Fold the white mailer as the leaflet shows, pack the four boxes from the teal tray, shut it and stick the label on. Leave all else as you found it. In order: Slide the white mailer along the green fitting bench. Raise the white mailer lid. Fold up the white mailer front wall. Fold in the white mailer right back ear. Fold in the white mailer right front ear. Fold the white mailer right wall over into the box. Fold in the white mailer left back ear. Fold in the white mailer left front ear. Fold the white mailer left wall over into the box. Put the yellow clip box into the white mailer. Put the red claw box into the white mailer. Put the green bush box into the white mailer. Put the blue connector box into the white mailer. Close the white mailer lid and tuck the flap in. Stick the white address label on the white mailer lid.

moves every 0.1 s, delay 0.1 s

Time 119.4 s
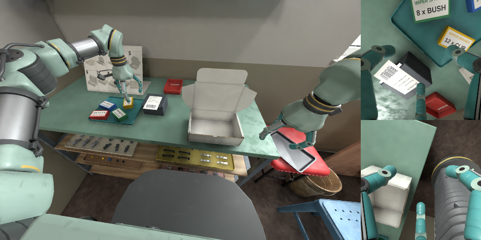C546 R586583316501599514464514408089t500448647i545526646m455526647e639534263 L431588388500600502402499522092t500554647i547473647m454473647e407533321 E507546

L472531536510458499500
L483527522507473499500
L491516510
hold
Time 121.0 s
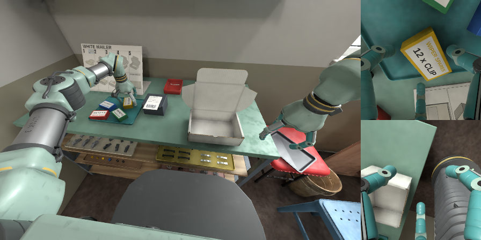C546 R585583316501599514464513408089t500448647i545526646m455526647e639534263 L422613402498599512403501476092t500554647i547473647m453473647e412550325 E507546

Lt500496500i496502500m504502500
Lt500488500i490506500m510506500
Li490506500m510506500
Lt500488500i490506500m510506500
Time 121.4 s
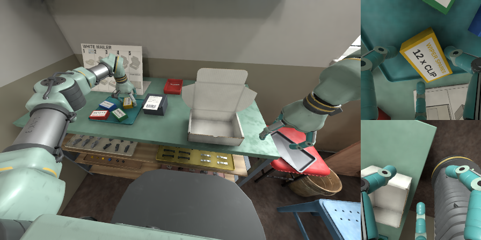C546 R585583316501599514464513408089t500448647i545526646m455526647e639534263 L422614402498599512403501475075t500545647i539477647m461477647e412550325 E507546

Lt500488500i490506500m510506500
Lt500497499i497502499m503502499
Lt500492498i492506498m508506498
Lt500487496i487510496m513510496
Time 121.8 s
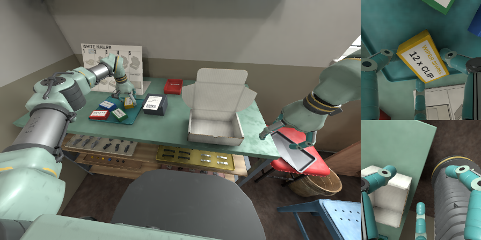C546 R586583316501599514464513408089t500448647i545526646m455526647e639534263 L422613402498599512403501475067t500543647i535478646m465478647e412550325 E507546

Lt500486496i487511496m514511496
Lt500482495i488511496m514513495
Lt500482496i493509498m511514496
Lt500483496i497510498m505513497
